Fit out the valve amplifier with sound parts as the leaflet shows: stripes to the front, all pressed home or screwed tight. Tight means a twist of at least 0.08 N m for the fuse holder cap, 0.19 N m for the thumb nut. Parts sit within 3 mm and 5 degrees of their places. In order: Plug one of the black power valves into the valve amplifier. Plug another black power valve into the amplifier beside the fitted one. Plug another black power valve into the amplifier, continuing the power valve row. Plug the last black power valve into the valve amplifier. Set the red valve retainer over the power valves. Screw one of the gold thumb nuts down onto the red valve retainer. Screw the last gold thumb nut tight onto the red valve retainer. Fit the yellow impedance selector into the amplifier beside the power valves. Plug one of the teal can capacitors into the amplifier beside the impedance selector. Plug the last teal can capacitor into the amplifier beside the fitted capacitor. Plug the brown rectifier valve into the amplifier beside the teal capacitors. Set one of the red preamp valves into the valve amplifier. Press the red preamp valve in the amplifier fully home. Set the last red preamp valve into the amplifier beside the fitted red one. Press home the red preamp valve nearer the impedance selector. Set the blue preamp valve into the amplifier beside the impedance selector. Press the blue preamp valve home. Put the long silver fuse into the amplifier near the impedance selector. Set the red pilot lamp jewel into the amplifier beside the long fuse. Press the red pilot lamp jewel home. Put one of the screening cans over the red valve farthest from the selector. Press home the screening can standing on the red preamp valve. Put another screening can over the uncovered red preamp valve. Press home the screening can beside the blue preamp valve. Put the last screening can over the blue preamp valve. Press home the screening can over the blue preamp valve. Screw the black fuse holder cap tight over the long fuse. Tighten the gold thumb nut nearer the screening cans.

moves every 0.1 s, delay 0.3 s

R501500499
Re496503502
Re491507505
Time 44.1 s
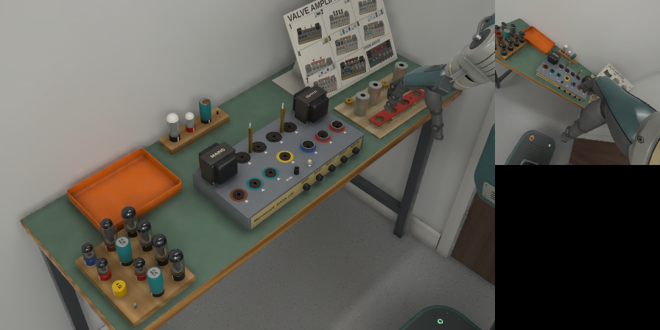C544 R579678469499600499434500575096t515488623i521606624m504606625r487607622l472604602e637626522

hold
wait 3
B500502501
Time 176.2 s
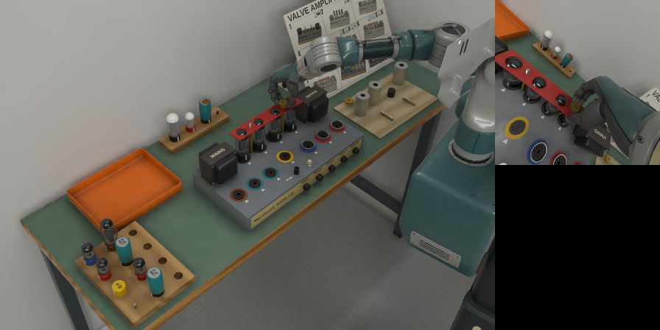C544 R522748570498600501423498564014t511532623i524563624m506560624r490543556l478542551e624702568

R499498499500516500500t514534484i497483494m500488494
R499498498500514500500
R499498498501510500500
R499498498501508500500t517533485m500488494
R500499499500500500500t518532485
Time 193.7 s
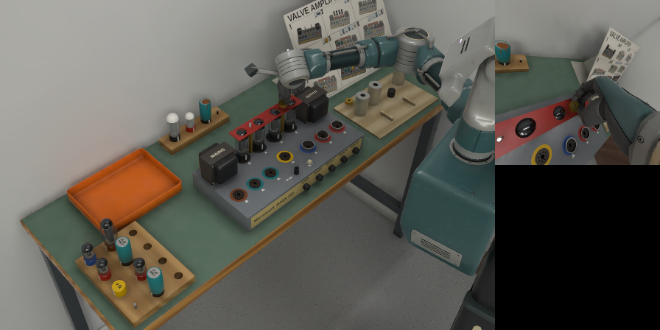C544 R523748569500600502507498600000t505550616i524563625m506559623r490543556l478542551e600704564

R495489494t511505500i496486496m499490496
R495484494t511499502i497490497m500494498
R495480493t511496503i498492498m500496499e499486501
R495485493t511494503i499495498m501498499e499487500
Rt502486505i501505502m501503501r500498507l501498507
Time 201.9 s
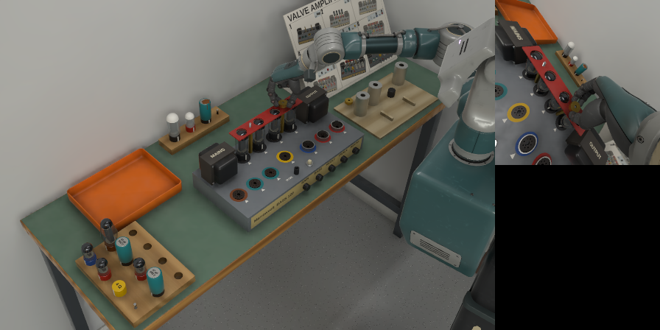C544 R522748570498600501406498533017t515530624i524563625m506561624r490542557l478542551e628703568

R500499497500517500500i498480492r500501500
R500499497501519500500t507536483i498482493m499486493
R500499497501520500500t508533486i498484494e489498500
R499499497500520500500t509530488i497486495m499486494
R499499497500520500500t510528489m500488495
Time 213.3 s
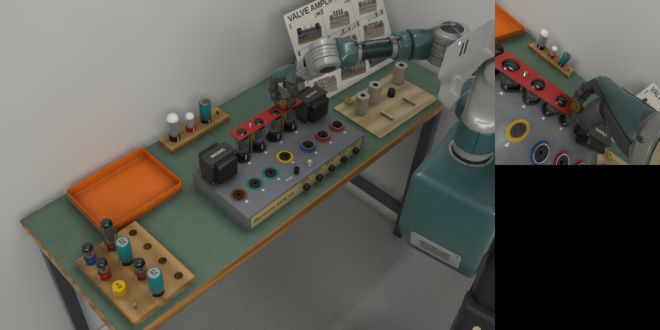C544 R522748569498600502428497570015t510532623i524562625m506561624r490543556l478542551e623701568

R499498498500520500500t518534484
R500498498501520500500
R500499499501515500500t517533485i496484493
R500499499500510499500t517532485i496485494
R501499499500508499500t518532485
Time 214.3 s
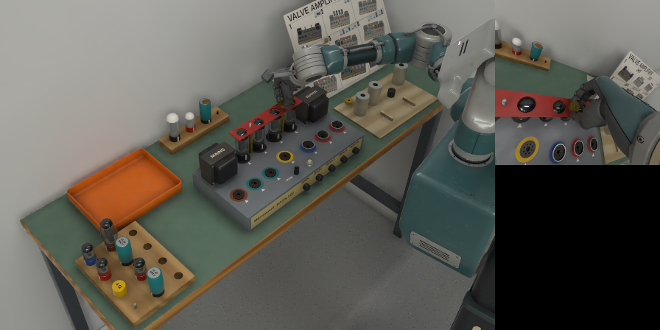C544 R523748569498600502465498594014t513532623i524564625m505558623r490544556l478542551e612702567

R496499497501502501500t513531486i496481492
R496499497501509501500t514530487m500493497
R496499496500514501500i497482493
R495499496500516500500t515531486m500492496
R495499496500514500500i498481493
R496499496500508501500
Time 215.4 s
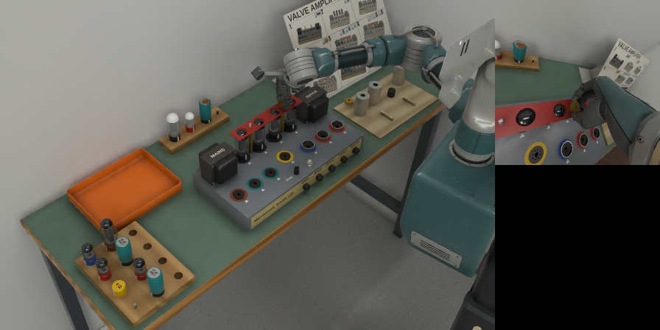C544 R522748569499600503489497599014t510533623i524563625m505561624r490544556l478542551e605703566

R496498497t500499500i500501500m500501500
Rt501499500i500502500m500501500
Rt503499500i500502500m500501500
Rt503498500i500503500m500501500
Rt504492500i500507500m501507500r500498502l500499502
Rt505491500m501508500r500499504l500499503
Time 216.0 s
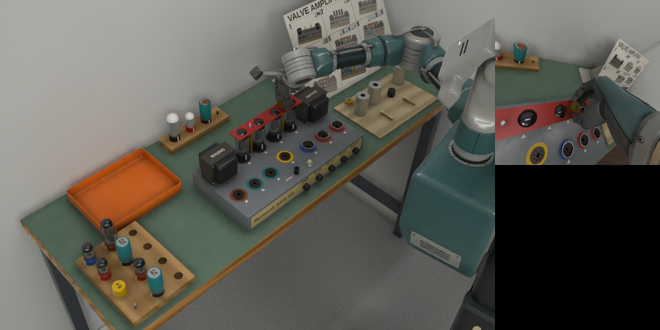C544 R522748569498600503489497599019t507530623i524565625m505563625r490544556l478542551e605703565

Rt504494500i500503500m502509499r500498507l501498506
Rt503498501m501503500l500499503
Rm500499500r500500504l501498503
Rt501501501r500500502l501499503
Rr500500502l501499503
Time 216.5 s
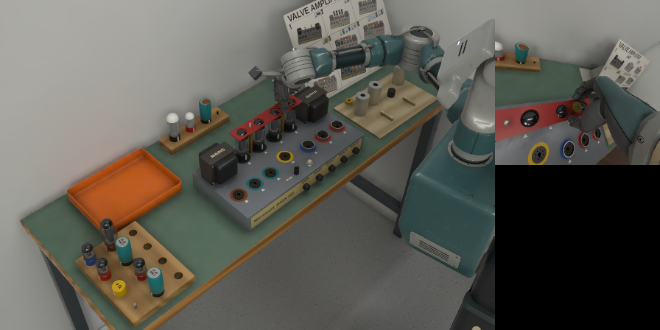C544 R521748568498600503489497599036t514521624i524571625m506573624r490541561l478540555e604703565

hold
Rr500499501l500500501
Rr500499501
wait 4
R499500498
hold
hold
hold
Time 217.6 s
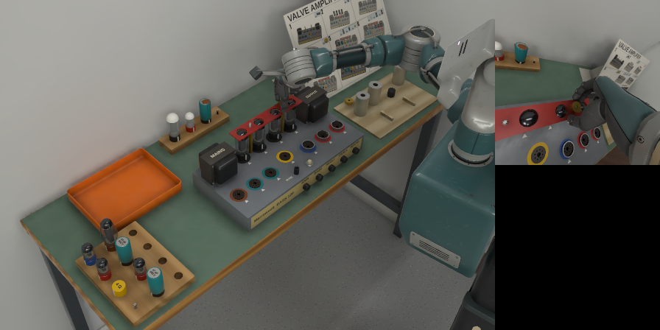C544 R521748569498600503489497599034t515522625i524571625m506571625r490540566l479539559e605703565

R500499499500492500500
R501499499500484500500e514495503
R502499500500482500500
R501499499500482500500
R500499499500481500500
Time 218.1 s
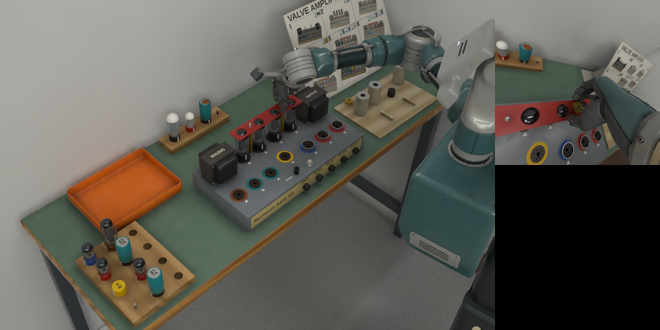C544 R521748568498600502481497598034t515522625i524571625m506571625r490540566l479539559e605703566

R500499499500481500500
R500499499500481501500
R500499499500482501500
R501499499500482500500
R500500499500482500500
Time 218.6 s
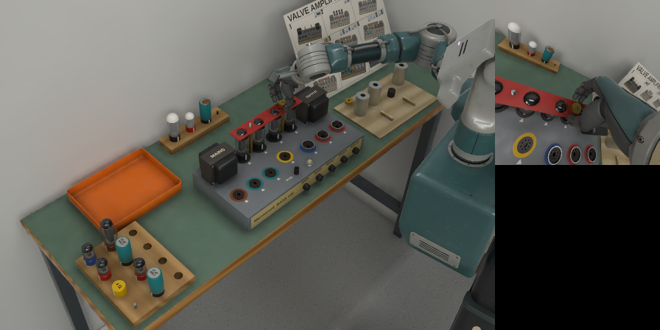C544 R521748569498600502448497586034t515522625i524571625m506571625r490540566l479539559e615702567

R500500499500481500500
R501499500500481500500
R501499499500482500500e512499500
R500499499500482501500
R500499499500481501500
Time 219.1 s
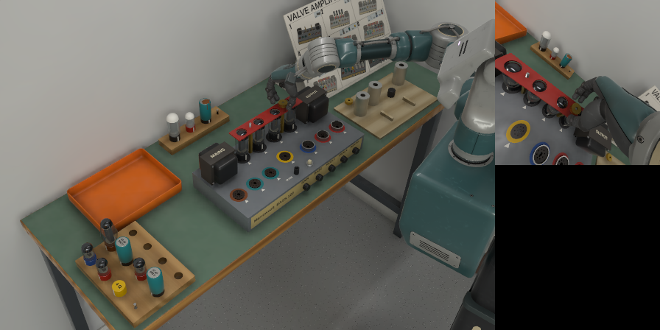C544 R521748569497600501425497566034t515522625i524571625m506571625r490540566l479539559e623703568

R501500500500483500500
R500500499500490500500
R500501498500496500500
hold
hold
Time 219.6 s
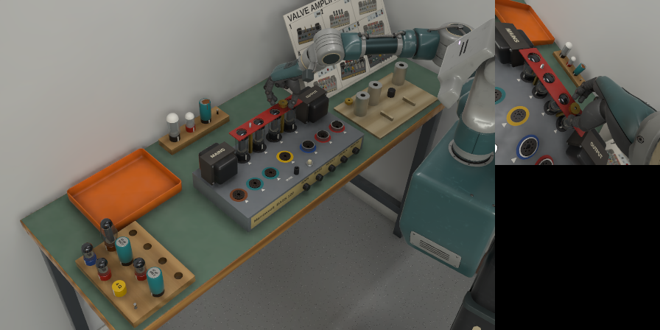C544 R521748570497600501407497537034t515522625i524571625m506571625r490540566l479539559e628703568

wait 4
R501499499t500507500i500495501m500495501
R502499499t500512500i500490501m500490501
Ri500489500m500489500
Rt501513496i499495498m500496498
R500499499t503529487i497488494m500491494r500500497l500501498
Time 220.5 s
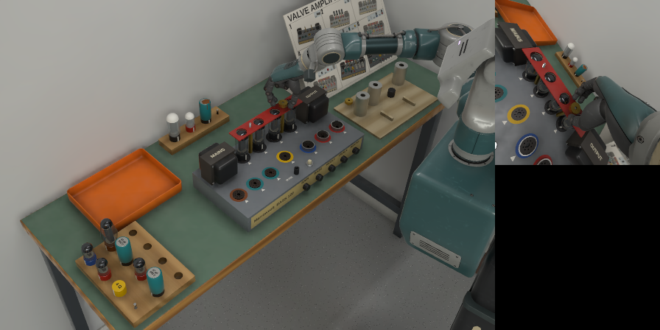C544 R521748570497600500406497533029t515525625i524569626m506569625r490540566l479539559e628703568

Rt506544475i496481490m499484489l501500497
Rt507545473i497478490m499482490l501500497
Rt508546472i497476489m499481490r500500497l501501498
Rl500500498
Ri493480491m501480490r500500497l500500498
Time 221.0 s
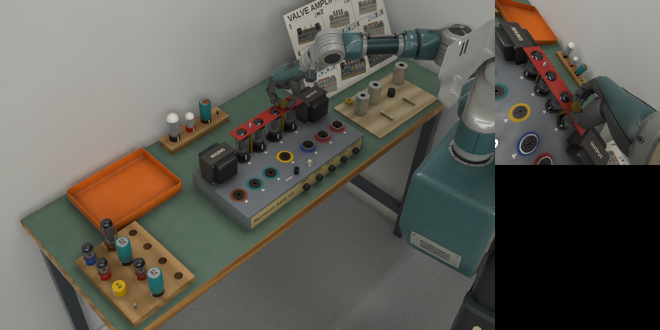C544 R522749569497600500406497533016t514532623i523563624m505562623r490540563l479539557e629703568

Rt508544472m503484491r500500497l500500498
Rt508543473i491479490m504487493l500501498
Ri495475488r499501497l500501498
hold
R497497500501501501500
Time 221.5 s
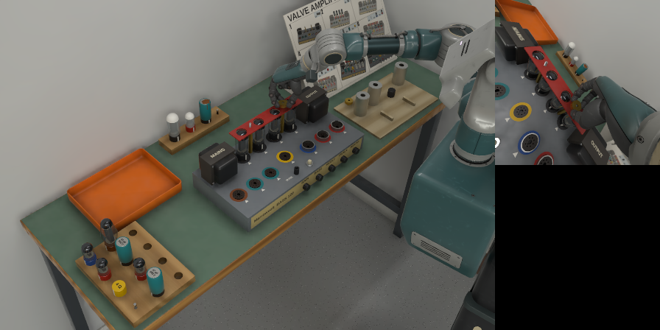C544 R523749569497600500406498533011t514534623i525563624m500558622r491540560l479540554e629703568

R497497499501507501500t507542474r500501499l500501499
R497497499501513500500
R497497500500516500500e494495501
R498497500500517501500t509541475i494476489r500502499
R498497500501517501500
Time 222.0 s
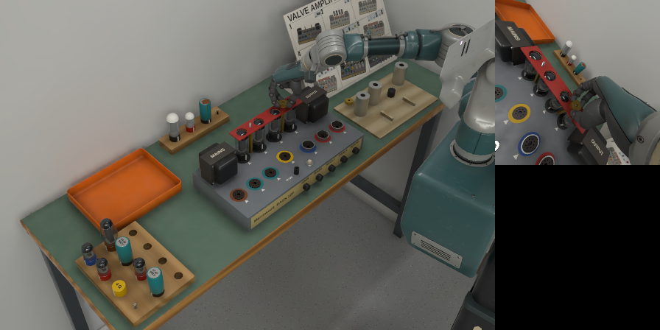C544 R523749569497600501408497539012t514534623i526563624m502560623r490541557l478541552e629703568

R498497501501517500500t513542474m503481490l500500499
R499497499500517500500t513545472m503484492
R497497496500516500500t513547470i504470487m502489495
R496497495501516500500i504468486m502497501
R499500495500496500500t512538475i502475489m500489495 B500500501
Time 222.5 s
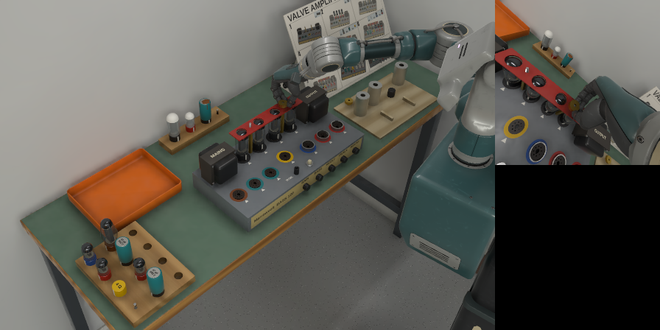C544 R523749570497600501422497562010t511534622i515564624m503554620r490543556l478542551e625702568

R500500491t508528480m500484492
Rt506525482i498478490m500482490
Rm501486492
Ri497475489
Rt506523483i497474488m500486492
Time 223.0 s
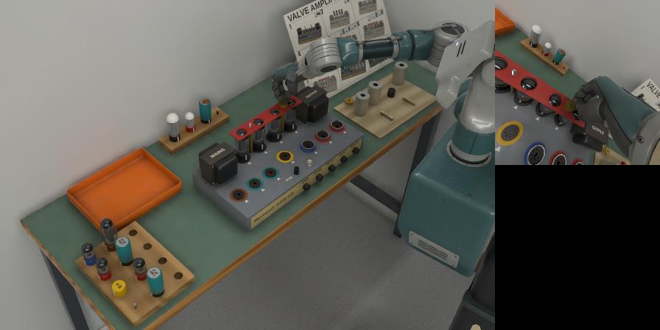C544 R524749573498600502429497571000t515558615i522557623m504551620r490543556l478542551e624703568

R498499491t506520486i497475489m501487493
R499496492t500476510i501500501m501509505r500498506l501498506
R500492492t499476509i501501500m501509504
R500490492
Rt499479507
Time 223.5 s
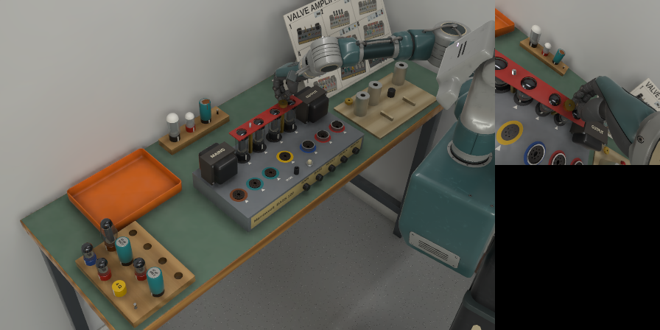C544 R524748573498600502429497571000t516558615i524558625m505549621r490543556l478541551e625702568

Rt500479507i499496499r500500502l500500502
Rt501486504
Rt500495501i499497499r500500502
R500500500500500500500t500502499r500500502l500500502 B500500500
Rt500505499i499497500
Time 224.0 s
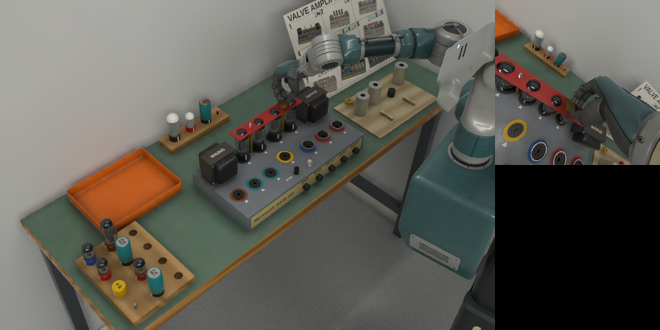C544 R523745570497600502428497569012t515533625i524561626m506559625r490541562l478539557e625702568

Rl501500501
Rr500499501
Ri500498499
Rr500499501e501495500
R501498498
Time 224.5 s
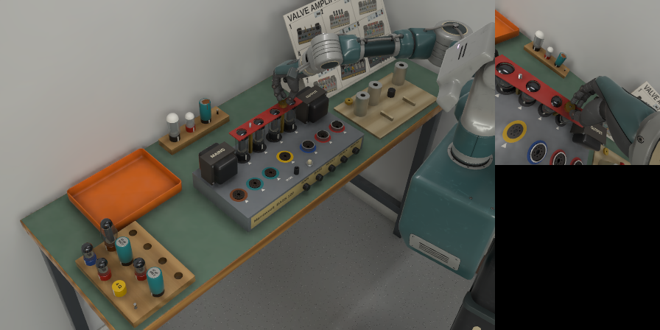C544 R523745571497600502428497569011t515534625i524559626m506559625r490541565l478539559e625702568

R501495498
R501495498
hold
Ri500501500
hold
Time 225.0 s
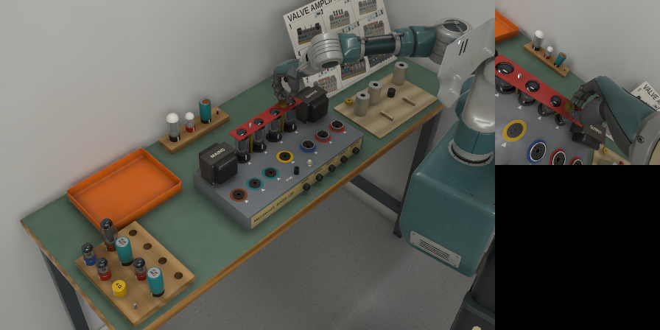C544 R524744571497600502428497569009t515534625i524558625m506559625r490540566l479539559e625700568

R500498499t500499500i500503501m500502501e501495500
R502492501500499500500t500493500i500508501m500507501e503494500
R505485503500497500500t500488499i500513500m500512500
R513483509500492500500t500486500i500513500m500513500
R520485516501487500500
R526491521501484500500t500495500
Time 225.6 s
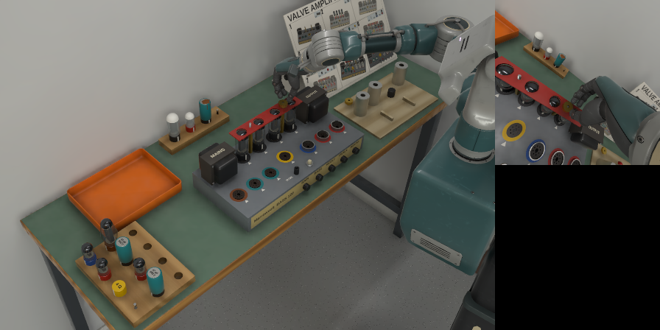C544 R524743571497600502428497569013t515533625i524561626m506561626r490540566l479539559e625698568

R529497523500483500500
R529502524500482499500i500501500
R529505524500482499500
R529508523500481500500
R530511524501481500500
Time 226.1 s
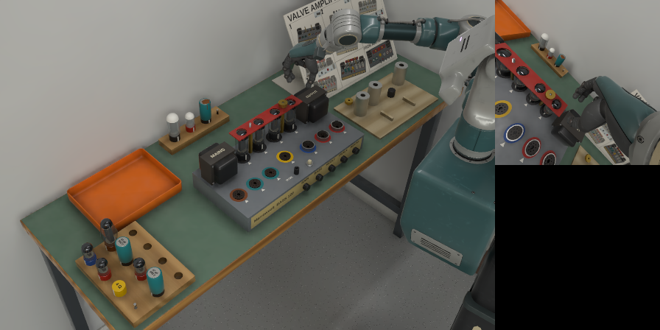C544 R535737581497600502414497550039t515520624i524574626m506574626r490540566l479539559e640698567

R530513524501482500500
R529515524501482499500
R529517524501481499500
R529519524501481499500e503502499
R530523523500481500500
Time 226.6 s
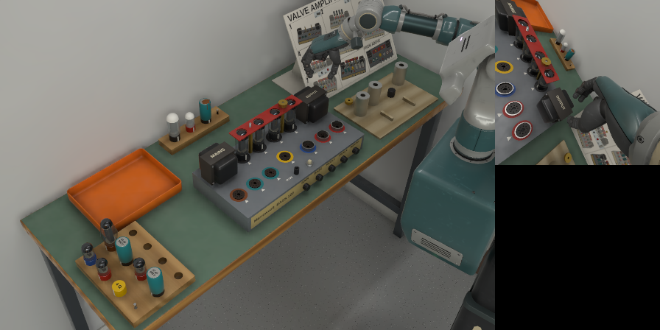C544 R551742595498600502402497518040t515519624i524574626m506574626r490540566l479539559e652700564

R529526523501481500500
R528532523501482499500
R527537522501483499500
R523542518501485500500
R518545514501489500500
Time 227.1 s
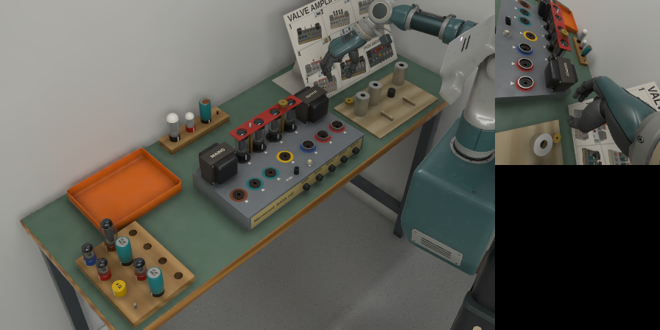C544 R565753608498600501401498487040t515519624i524574626m506574626r490540566l479539559e653702563

R511539507501493500500
R504529501
R501516499
hold
hold
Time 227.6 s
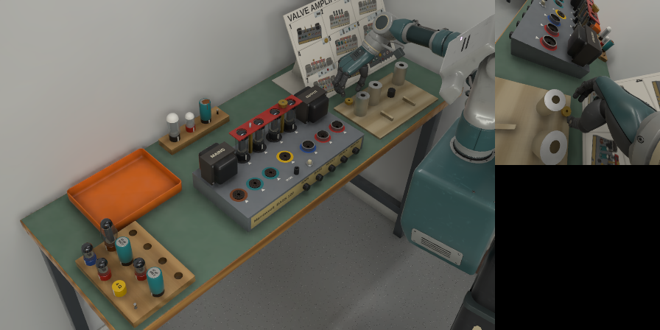C544 R577776619498600502408499461040t515519624i524574626m506574626r490540566l479539559e644711565

hold
R500499498
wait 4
R500503498499499499500t500505500i500495500m500495500
R500507498499499498500i500494500e489502502
R500510498t500505500i500494500m500495500e490502502
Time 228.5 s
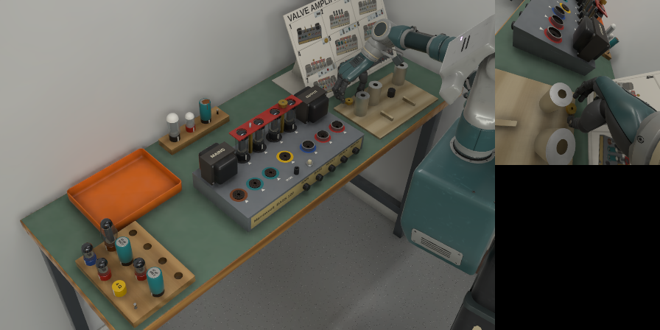C544 R577781619498600502408499461040t515519624i524574626m506574626r490540566l479539559e643713565

R500509499t500504500i500494500m500494500
Rt500504500i500494500m500495500
R500501498t500504500i500494500m500494500
Rt500504500i500494500m500494500
Rt500499500i500494500m500494500
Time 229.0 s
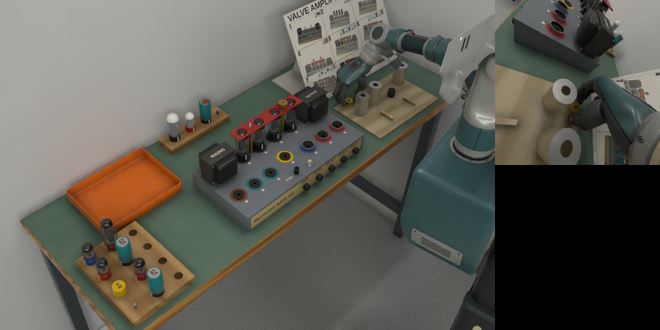C544 R577785619500600501408501460028t515525624i524568626m506568626r490540566l479539559e640713565

Rt500503499i500498499m500499499
Rt500509498i499497498m500498498r500500499l500500499
Rt501515497i499497498m500498498r500500497l500500497
Rt501513497i499495499m500496498
R500497498i499494499m500494498r500500497
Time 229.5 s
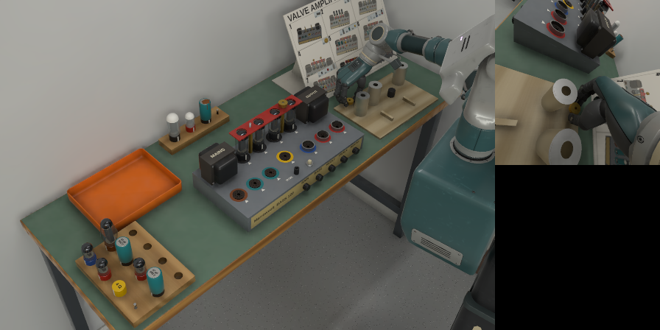C544 R577785619500600501408501460021t515526625i524561626m506562626r490540566l479539559e640714565

R499489498i499493498r500500497l501501498
R498477497l501501498
R494463493r500500497l501501498
R489454488i499494498r500500497l500500498
R482451482
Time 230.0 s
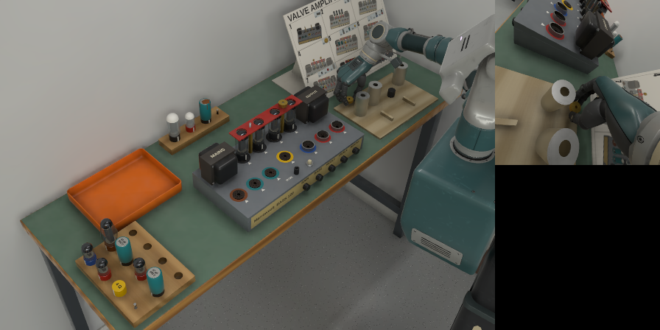C544 R577784619500600501408501460018t515529624i524562626m506563625r490540562l479540556e641713565

R477454478t502512497r500501497l500500498
R472458474
R470462472e497487502
R468465470r499501499l500501499
R466468469
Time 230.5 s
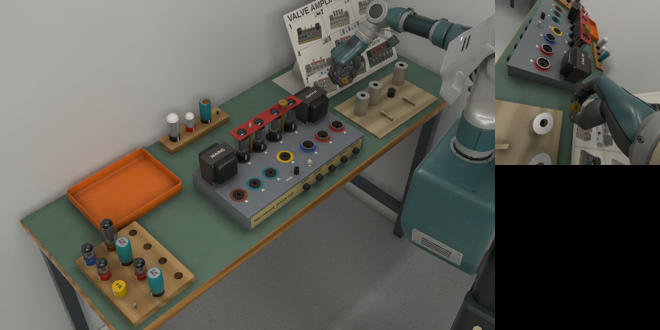C544 R568759611500600502408501460018t515529624i524561625m506562625r491541558l479540553e646705565

R465472467
R464473466r500502499
R463475465
R462478465e478492504
R461481465e475492503
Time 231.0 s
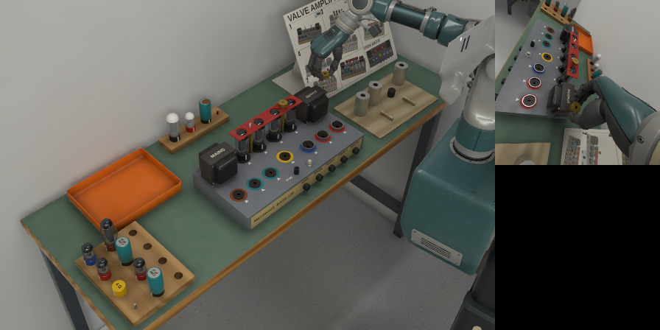C544 R550742594500600501408500460018t515528624i524561625m506562625r490542556l478541551e643700566

R461483464e472494503
R461486463
R460488463e470493500
R460492463e468493499
R460496463e465495498
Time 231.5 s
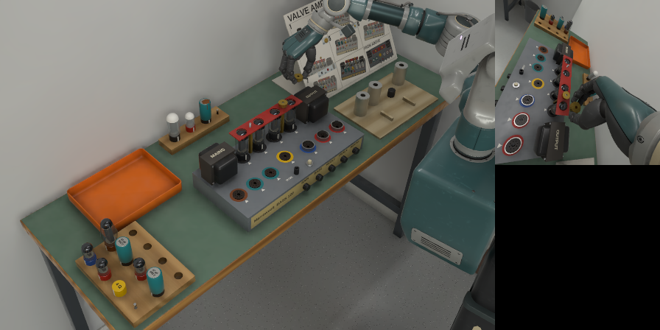C544 R529731575500600501408500460018t515528624i524561625m506562625r490543556l478541551e630696568

R460503463e464499496
R462512464e466503495
R469521471e472507494
R477527478500500501500
R489529488
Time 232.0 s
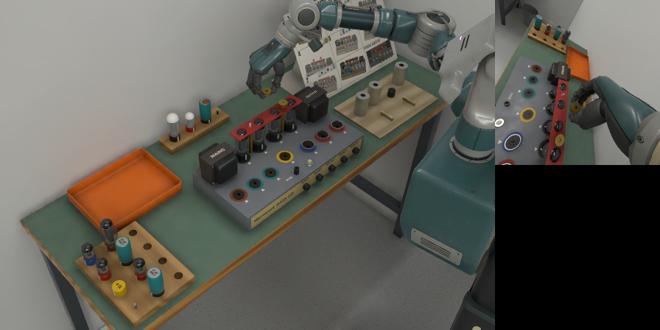C544 R508731556500600501408500460018t515528624i524561625m506562625r490543556l478541551e611693567

R496523494
R500514497
R500504498
hold
hold
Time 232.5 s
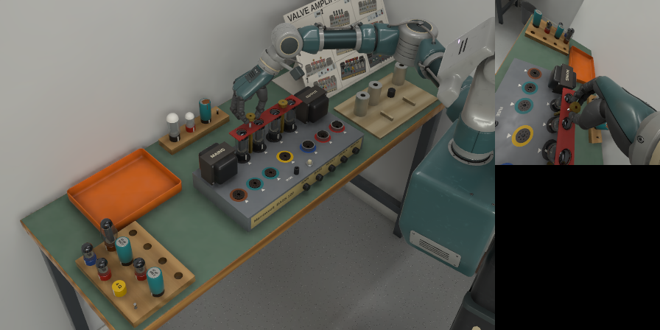C544 R499743548500600501408500460018t515528624i524561625m506562625r490543556l478541551e602698565

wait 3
Rt503512497
R500501499501500500500
R500502499
R500504498
R501504498
R501504498t501509498i499496499m500497499
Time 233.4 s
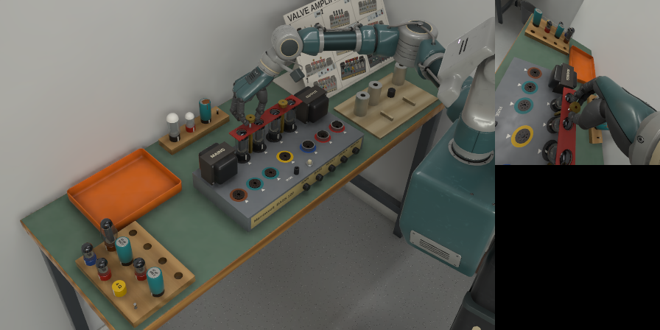C544 R499744548499600501408500460018t516528624i524561625m506562625r490543556l478541551e602699565

R500504499
R500505498
R500504498
hold
R500499498t501510497i499495498m500496498
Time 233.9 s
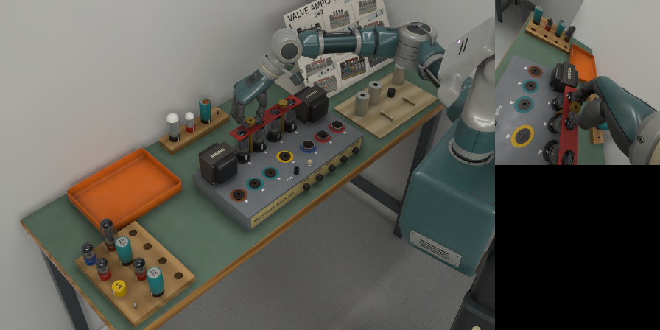C544 R499746548499600502408500460019t516528624i524562626m506562625r490543556l478541551e602700565

Ri499494498m500495498
hold
Ri499495499
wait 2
R500499500t500509498i499496499m500497499
R499499503t500503500i500498500m500499500
R496498511t500499500i500501500m500501500
R491497517t500499500
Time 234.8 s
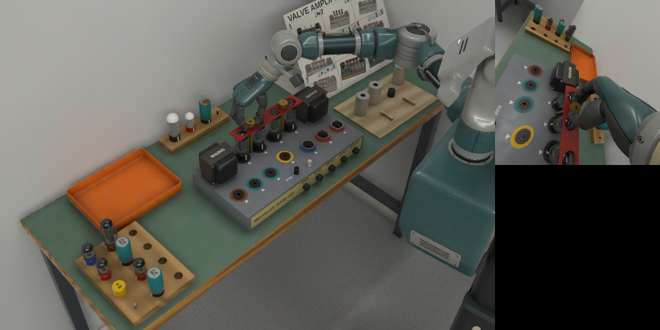C544 R499748548499600502408500460019t516528624i524562626m506562625r490543556l478541551e602700565

R485498511t499498500i499500499m500503500
R485500495t499495500i500506500m500506500r500499502l500499502
R498499472t499494500i500508500m500508500r500498504
R515499460t499497500r500497505l500498505
R531499474t505499500r500499506l500499503e526495508
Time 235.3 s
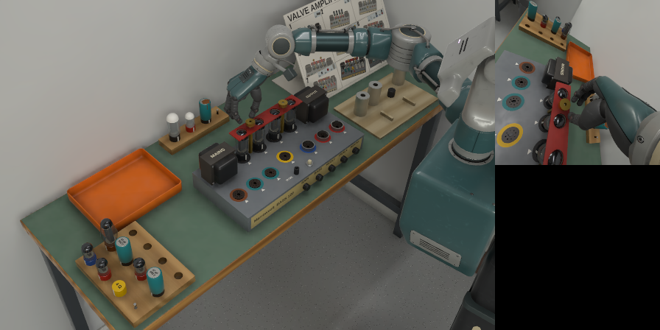C544 R494747553499600501408500460022t516526624i524564626m506564625r490543556l478541551e598701564

R534498496t512507501
R514499527t504503500r500500504l501500502
R490501540t500501500
R472502527r500500502
R468502500m499495499l500500502
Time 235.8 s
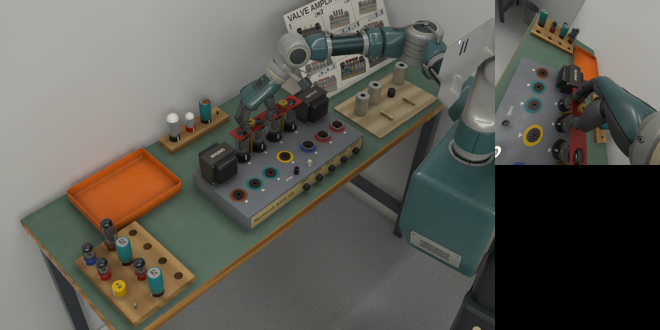C544 R505746545499600502408499460036t516522625i524571626m507574626r490541563l478540556e606699566

R486500469m500499500r500500501e485494496
R510498457e507492503
R531497474l500500501
R534498497t511508500
R514500528
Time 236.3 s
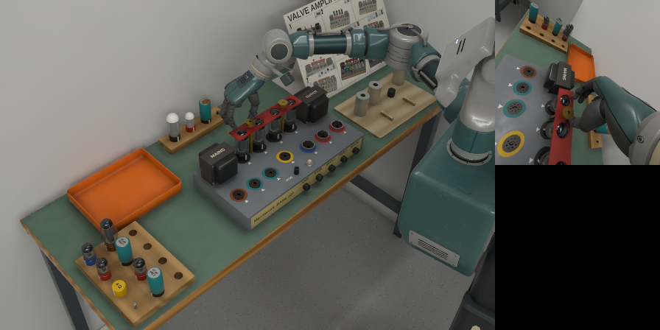C544 R495748547499600502408500460038t506518624i524571626m506571625r490541566l479539559e597700563

R489501541t501501500
R471502527t499500500
R469502500m499495499
R487500469m500499499e485494496
R510498457
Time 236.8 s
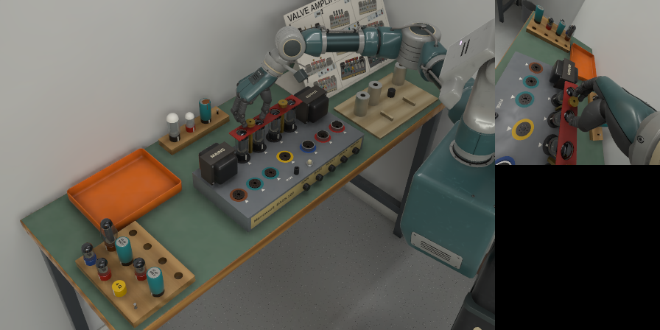C544 R500747553499600502409500460036t516523624i525575626m507573626r490540566l478539560e604701565

R530498474m500501500
R534498497t511508501
R514499528t504503500
R489501541t501501500
R471502527t499500500m499492499
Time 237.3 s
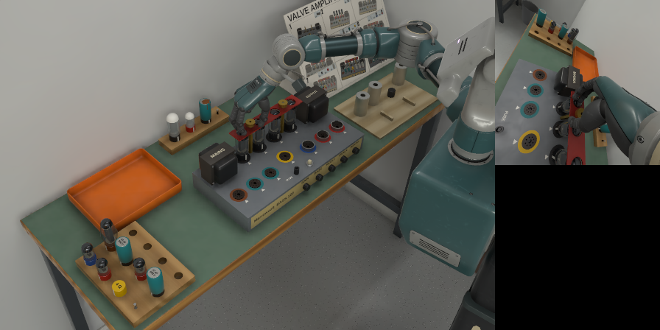C544 R502747543499600502408500460036t514521624i524571626m506571625r490540566l478539560e602699565

R468502500e469497491
R486500469m500499500e485493496
R511498457
R530498474
R534498497t512508500
